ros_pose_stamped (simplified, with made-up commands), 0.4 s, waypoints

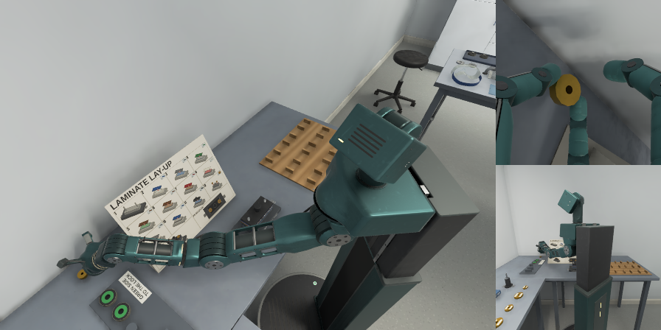R 815 -114 74, 50 -67 -55, -53 -73 42, 40, tips 0 -28 155, 31 18 153, -19 11 154. Base. Camera 331 383 934, -5 -69 -72, -100 8 -1
pose: {position: {x: 0.8153, y: -0.1139, z: 0.0735}, orientation: {x: 0.861, y: -0.179, z: 0.355, w: 0.317}}
gripper: {position: 0.0404}
thumb: {thumb_x: 0.0000, thumb_y: -0.0280, thumb_z: 0.1552}
index: {index_x: 0.0310, index_y: 0.0179, index_z: 0.1526}
middle: {middle_x: -0.0189, middle_y: 0.0109, middle_z: 0.1544}
base: {forward: 0.0000, left: 0.0000, turn_left: 0.000}

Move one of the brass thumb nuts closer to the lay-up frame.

pose: {position: {x: 0.8153, y: -0.1141, z: 0.1593}, orientation: {x: 0.861, y: -0.179, z: 0.355, w: 0.317}}
gripper: {position: 0.0364}
thumb: {thumb_x: 0.0000, thumb_y: -0.0261, thumb_z: 0.1552}
index: {index_x: 0.0307, index_y: 0.0181, index_z: 0.1531}
middle: {middle_x: -0.0161, middle_y: 0.0087, middle_z: 0.1532}
base: {forward: -0.0003, left: 0.0000, turn_left: 0.000}
